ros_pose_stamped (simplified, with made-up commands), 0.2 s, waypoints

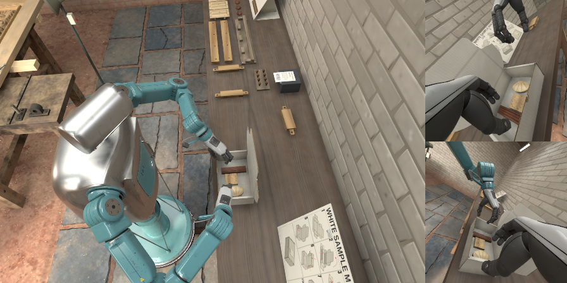R 436 -155 1019, -3 29 -96, 41 87 26, 48, tips 15 15 124, 21 78 126, 4 78 125. L 447 55 969, 11 -3 -99, -81 58 -11, 48, tips 15 -15 125, 21 -78 125, 4 -78 126. Base. Camera 419 -565 2058, 0 55 -83, 99 -9 -6
right_pose: {position: {x: 0.4356, y: -0.1548, z: 1.0188}, orientation: {x: -0.206, y: -0.967, z: -0.142, w: 0.043}}
right_gripper: {position: 0.0478}
right_thumb: {thumb_x: 0.0148, thumb_y: 0.0153, thumb_z: 0.1242}
right_index: {index_x: 0.0214, index_y: 0.0781, index_z: 0.1256}
right_middle: {middle_x: 0.0039, middle_y: 0.0781, middle_z: 0.1251}
left_pose: {position: {x: 0.4473, y: 0.0546, z: 0.9693}, orientation: {x: -0.458, y: 0.887, z: -0.037, w: 0.043}}
left_gripper: {position: 0.0479}
left_thumb: {thumb_x: 0.0155, thumb_y: -0.0153, thumb_z: 0.1245}
left_index: {index_x: 0.0209, index_y: -0.0783, index_z: 0.1254}
left_middle: {middle_x: 0.0043, middle_y: -0.0781, middle_z: 0.1256}
base: {forward: 0.0000, left: 0.0000, turn_left: 0.000}

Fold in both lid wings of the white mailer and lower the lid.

right_pose: {position: {x: 0.4635, y: -0.1288, z: 1.0387}, orientation: {x: -0.069, y: -0.988, z: -0.137, w: -0.008}}
right_gripper: {position: 0.0474}
right_thumb: {thumb_x: 0.0150, thumb_y: 0.0156, thumb_z: 0.1242}
right_index: {index_x: 0.0214, index_y: 0.0783, index_z: 0.1256}
right_middle: {middle_x: 0.0039, middle_y: 0.0782, middle_z: 0.1250}
left_pose: {position: {x: 0.4563, y: 0.0811, z: 0.9920}, orientation: {x: -0.323, y: 0.943, z: -0.054, w: 0.060}}
left_gripper: {position: 0.0472}
left_thumb: {thumb_x: 0.0154, thumb_y: -0.0153, thumb_z: 0.1245}
left_index: {index_x: 0.0209, index_y: -0.0785, index_z: 0.1254}
left_middle: {middle_x: 0.0044, middle_y: -0.0779, middle_z: 0.1255}
base: {forward: 0.0003, left: 0.0000, turn_left: 0.000}
